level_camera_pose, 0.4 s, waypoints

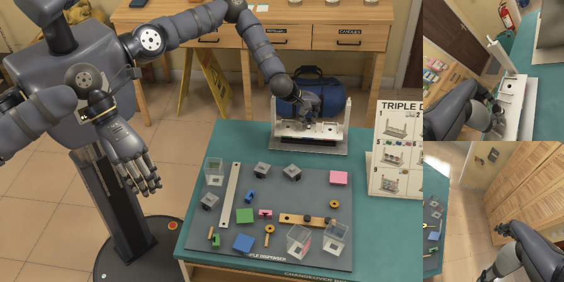R -235 678 624, 0 100 0, 64 0 -77, 96, tips 15 -12 123, 21 106 124, 4 106 125, -13 107 122, -28 104 102. L 215 1023 1112, 2 100 0, -85 1 -53, 8, tips 15 -30 124, 16 -62 125, 7 -45 63, -10 -42 56, -22 -41 51. Base. Camera 1123, -8 70 71, 99 12 0
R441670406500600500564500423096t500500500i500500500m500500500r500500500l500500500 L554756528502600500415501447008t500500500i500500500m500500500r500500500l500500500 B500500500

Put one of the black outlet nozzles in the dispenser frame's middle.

L554757529501600500415501447000t502487496i502512496m500501501r499500501l501501501
